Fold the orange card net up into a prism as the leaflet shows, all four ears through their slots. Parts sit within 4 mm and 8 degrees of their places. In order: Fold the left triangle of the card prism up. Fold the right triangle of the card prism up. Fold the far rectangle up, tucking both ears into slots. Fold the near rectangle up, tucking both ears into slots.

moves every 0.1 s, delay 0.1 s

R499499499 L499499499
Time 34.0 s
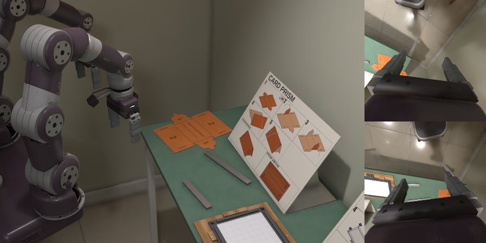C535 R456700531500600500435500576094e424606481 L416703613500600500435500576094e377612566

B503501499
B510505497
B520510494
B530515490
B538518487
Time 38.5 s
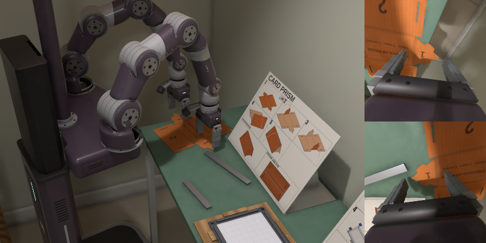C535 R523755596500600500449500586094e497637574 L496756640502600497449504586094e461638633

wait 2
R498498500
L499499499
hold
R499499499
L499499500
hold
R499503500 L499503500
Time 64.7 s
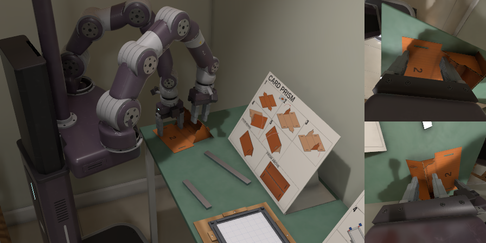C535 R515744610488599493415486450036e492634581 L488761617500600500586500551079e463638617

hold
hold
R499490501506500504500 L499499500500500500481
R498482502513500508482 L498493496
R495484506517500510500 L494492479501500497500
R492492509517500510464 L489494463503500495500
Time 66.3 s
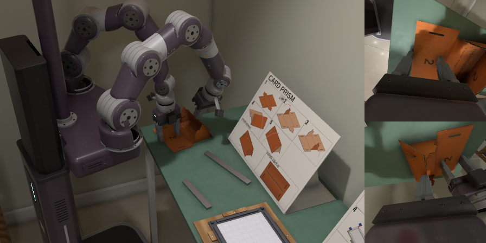C535 R513741615467589531417488445000e500634572 L486760607504600502586495551062e460636609

L507479503
L508479504
L500489500
L490502497
L480517508
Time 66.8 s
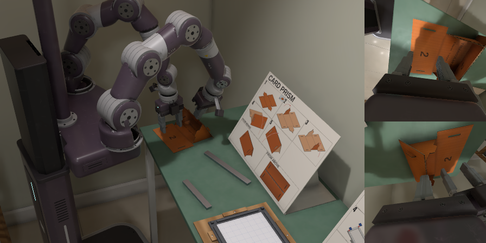C535 R513741615466589531417488445000e500634572 L488752608505600503586495551060e456631610

Re500503502 L477526521e512513512
L485520518
L496509508
L503502503
L504499503
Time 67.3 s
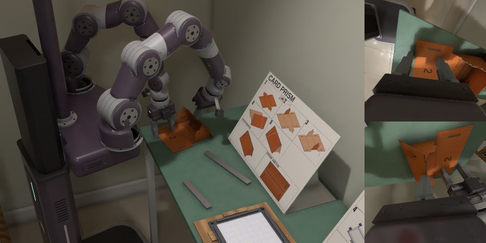C535 R513741615466589531417488445000e499634572 L481761614505600502586495551060e460636614

L504491503
L505482502
L506478503
L507478504
L509481506
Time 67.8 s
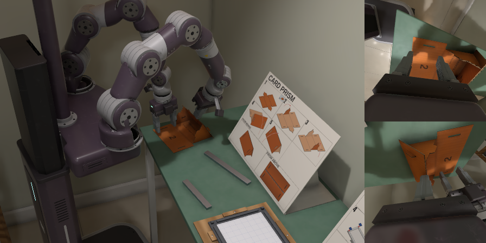C535 R513741615466589531417488445000e499634572 L484754616505600503586494551060e457629615

L511482507
L514484509
L515487509
L514488509501500498500
L513488508503500496500
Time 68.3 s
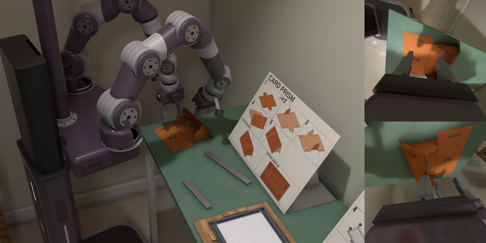C535 R513741615466589531417488445000e499634572 L491745620505600503586494551060e455626618

L513489508503500495500
L514493509503500496500
L515497509500500500500
L515501508498500504503
L510507506497500505500
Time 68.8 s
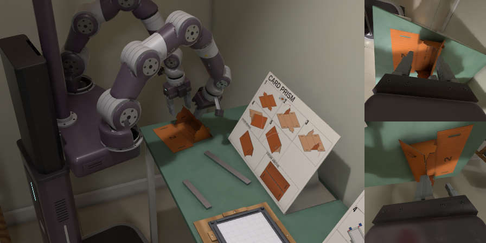C535 R513741615467589531417488445000e499634572 L499742625509599505586490551060e457626620

L505512504496500505486
L503510502497500505500
R497502499 L503505501498500504489
R498492498499499500500 L503501502
R500482494497499499540 L502500502499500500491
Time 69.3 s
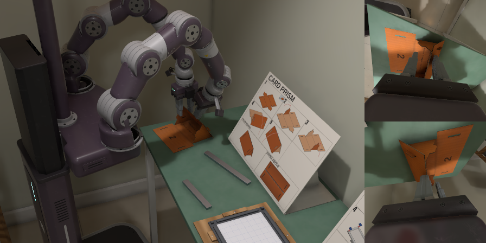C535 R513741614466589531418488445000e499633571 L503746627500600500586500551038e462632623

R508479483493501493540 L502499502
R516484471489502489540 L501499501500500500492
R520489465487501486540 L500499500
R521492464486501485540 L500499500501500500492
R518495469486501484516
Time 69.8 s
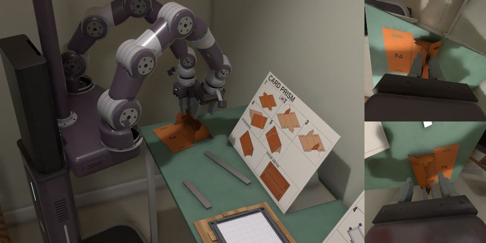C535 R520733601482597516415493448089e492624565 L504746628499600500586501551013e462632623

R513498477488501485500 L499500500
R507499487492500490500
hold
hold
hold
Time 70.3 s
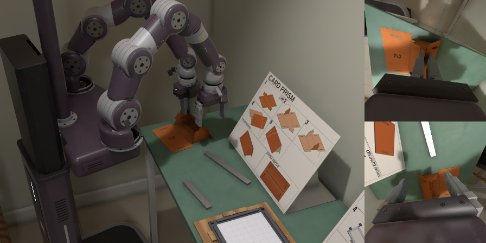C535 R525732593499600502414500449094e489622565 L504746628499600500586500551013e463632623

L499498500500500499527
L499497500500500499540
L499495500500500500540
L499491500500500500540
L498477501500500500520
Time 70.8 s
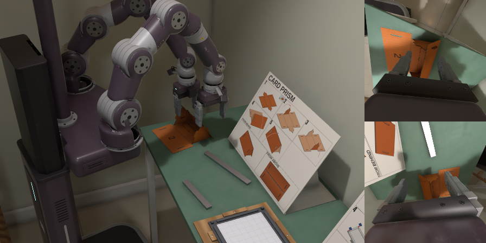C535 R525732593499600502414500449094e489622565 L504745628500600500586500551088e461631623

L496464504
L492463511
R499499500 L489472516
L491484512
L496493505
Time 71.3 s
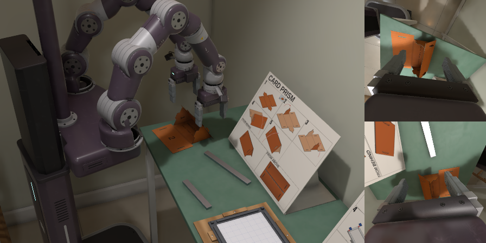C535 R525732593499600502414500449094e490622565 L501729633500600500586500551094e452621625

L499498501
hold
L499499500
hold
R498499500500500500460 L497500499500500500466
R496501504500500501460 L489502490
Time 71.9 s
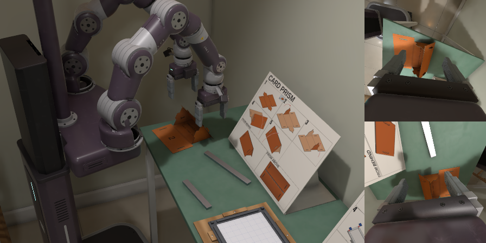C535 R525732593499600502414500449094e489622565 L500728633500600500586500551094e452621625

R493502509500500502460 L480505480500500499500
R490503512499500504475 L473510472501500498500
R489503513499500504500 L471514468
R489504514499501504500 L473521467500501499500
R489504515500501504500 L478528468500501499500
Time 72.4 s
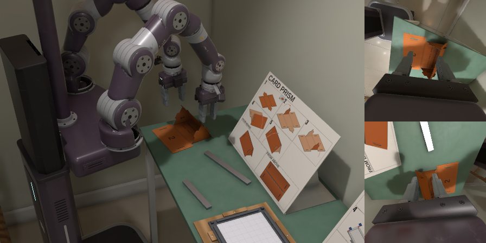C535 R521734599493600500414494449036e490624570 L489734621502600501586497551060e448619617

R488504515500500505500 L484534471501501499500
R489503515500500505500 L490537475
R491503512500500504500 L495534481500500499500
R493502509500500503500 L498526487
R495501505 L499515493
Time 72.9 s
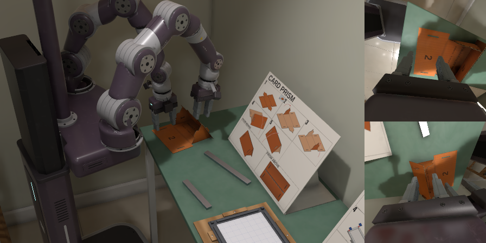C535 R516736607485599499414487450036e491628575 L483752608504600503587495550060e456630609

L499507497500501499500
hold
hold
hold
R496504504503500502500
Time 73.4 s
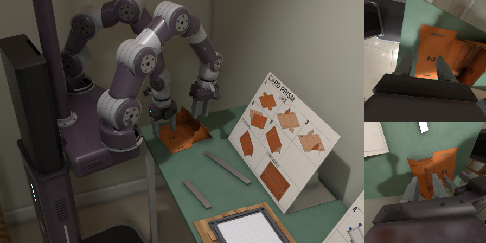C535 R515736607485599499414486450036e491628575 L483755606504600503587495549060e457631608

R493508509507500504482 L500500500
R492505511511500507500 L501506500
R492500512515500509478 L502513499499500499500
R493501509517500510500 L502513498
R495504506517501509500 L502510498
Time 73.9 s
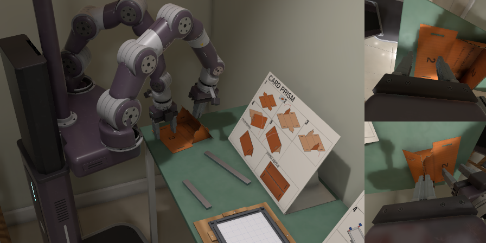C535 R512739613474595517416486447000e495631573 L484759606505600502587495549060e460635608

R497507503512501506500 L500508499
R499508501506500503500 L500506500
R499506500
hold
hold
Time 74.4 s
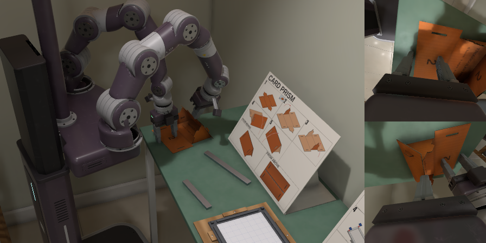C535 R511740614467589531417488446000e498633571 L484761606505600502587495549059e462637607

L501502502
L503501503
L504501504
L506501505
L506498505
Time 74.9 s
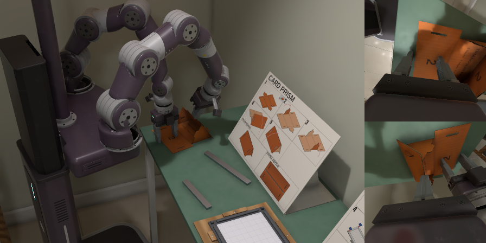C535 R511740614467589531417488446000e498634571 L484761606504600502587496550061e462637608

L505494504
L504487502501500499500
L506482502
L506479504
L506480504
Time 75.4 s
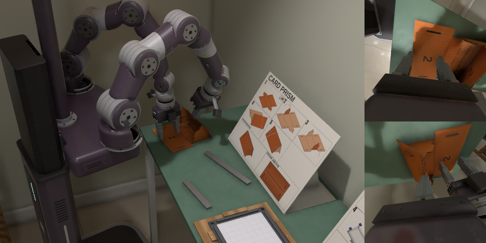C535 R512740614467589531417488446000e498633571 L487756607505600502587494550060e459632610

L504488503
L502496501
hold
hold
hold
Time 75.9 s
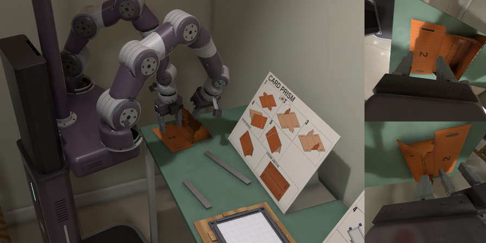C535 R512740614467589531417488446000e498633571 L489751608505600503587494550060e458630610

hold
hold
L500500501
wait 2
L500500500
hold
L497502499
L490505496
L488513494
L491522495
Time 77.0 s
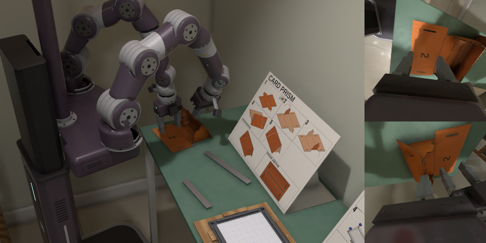C535 R512740614467589531417488446000e498633571 L486753607505600503587494550060e458631609

L496523498
L500515501
L503506502
L505502503
L506500504
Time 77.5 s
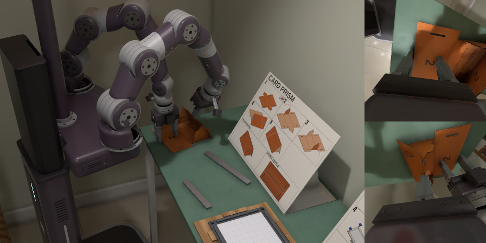C535 R512740614467589531417488446000e498633571 L485761607504600502587495550061e462637608

L505497503
L504492503
L505485503
L507480503
L510479504
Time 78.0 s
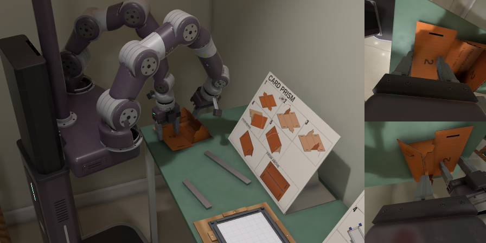C535 R512740614467589531417488446000e498633571 L486757608504600502587495549061e460633610

L509483504
L507491503
hold
hold
L497501498
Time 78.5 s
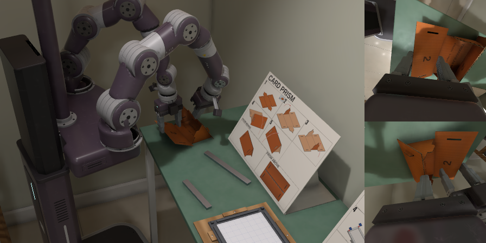C535 R512740614467589531417488446000e498633571 L488752609504600502587496549061e458630611

L490505497
L482515509500500499500
L477522521
L484518517
L494509507
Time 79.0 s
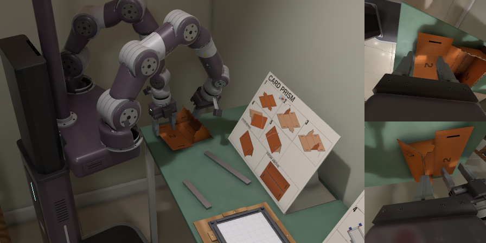C535 R512740614467589531417488446000e498633571 L480759613505600502587495549060e460634613

L500503501
hold
hold
L500499500
hold
hold
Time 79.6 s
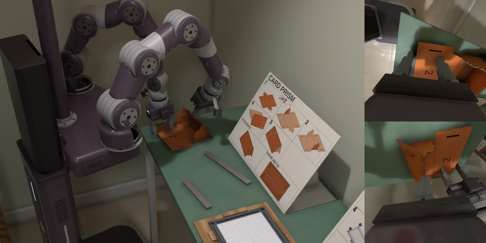C535 R512740614467589531417488446000e498633571 L480760614505600502587494549060e460635614

L502501502500501500500
L504503503500502500500
L505502503
L505499503
L505492503
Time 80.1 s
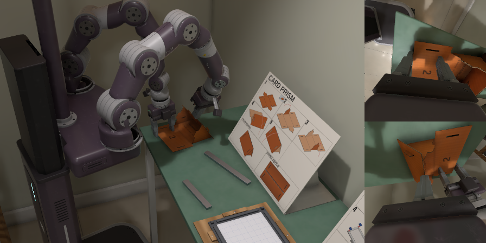C535 R512740614467589531417488446000e498633571 L482761615505600502588495548061e462636614

L505483503
L508478504
L511478505
L513480507
L516482508
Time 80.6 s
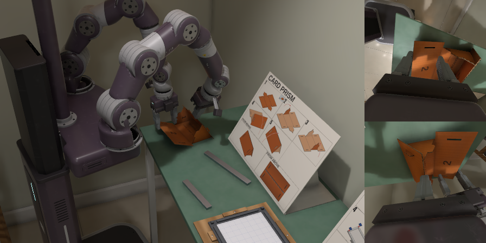C535 R512740614467589531417488446000e498633571 L485751617504600502588496548061e458628616

L518484509
L518487510
L516488509502500497500
L514488508503500495500
L514489508503500494500
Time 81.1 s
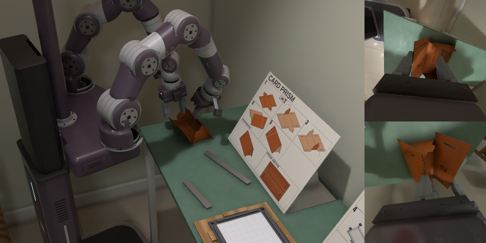C535 R512740614467589531417488446000e498633571 L494744622508600504588491547060e455625618

L515492508502500495500
L516497509500500500500
L515501509498500504503
L511507506497500505500
L506512503497500505486
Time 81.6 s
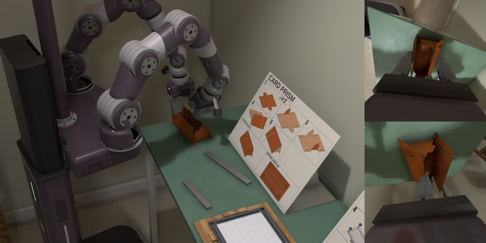C535 R512740614467589531417488446000e498633571 L501743626506600503588493547063e459628621

L503510502497500505500
R497504499 L503505501498500504489
R498495499499501500500 L503502502
R501484496497503499540 L503500502500499500490
R509479483493503494540 L502499501
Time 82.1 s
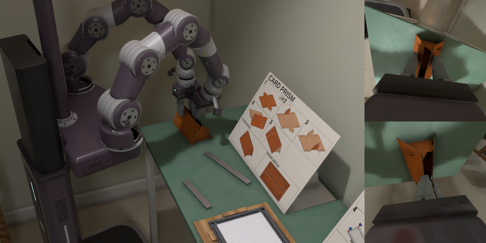C535 R513738613468590530416487448015e497631570 L504746627500600500588500548029e463632623

R515483470488502490540 L501499501500500500490
R519489463486502487540 L500499501500500500490
R520492463486501485539 L500500500500500499490
R517495468486501485500 L500500500500500499490
R512498476487500486500 L499500500500500500490
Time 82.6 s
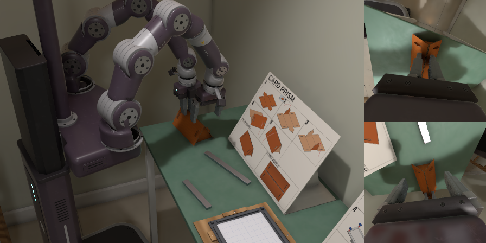C535 R522732596491599509412496453094e490622564 L504746627501600500588500548019e463632623

R507499487491500490500
hold
hold
L499501500500500500504
hold
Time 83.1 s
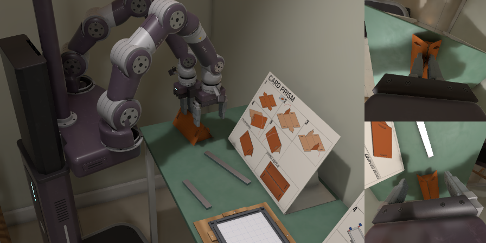C535 R524732592499600501412500453094e488621564 L504746627500600500588500548018e463632623

hold
L499501500500500500522
L499500500500500500540
L499496500500500500540
L498490500500500500536
L498476501
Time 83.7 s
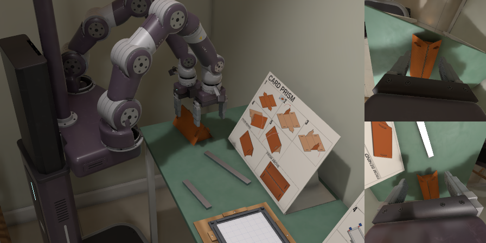C535 R524732592499600501412500453094e488621564 L504745627500600499588500548092e462631623

L497464504
L492464511
L489472516
L492483513
L496493506
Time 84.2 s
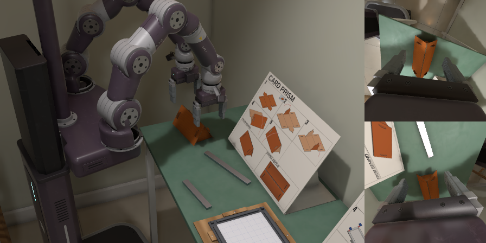C535 R524732592499600501412500453094e488621564 L501729633501600499588500548094e453621625

hold
hold
hold
L499499500
hold
hold
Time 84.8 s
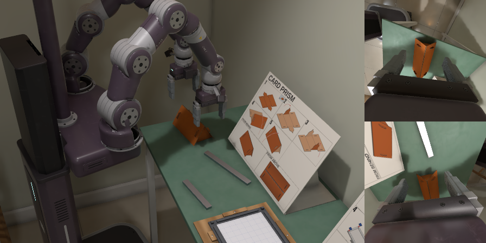C535 R524732592499600501412500453094e488621564 L501729633500600500588500548094e453621625

hold
hold
L498499499
hold
L499499500
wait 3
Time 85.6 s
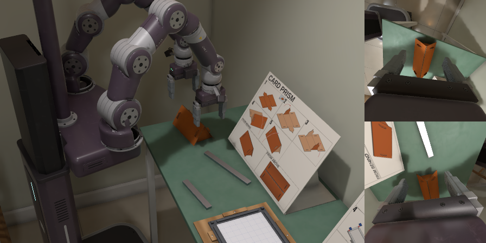C535 R524732592499600501412500453094e488621564 L501729633500600499588500548094e452621625

hold
hold
hold
hold
hold
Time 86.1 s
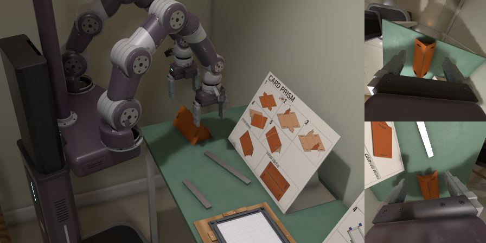C535 R524732592499600501412500453094e488621564 L501729633500600499588500548094e452621625

done
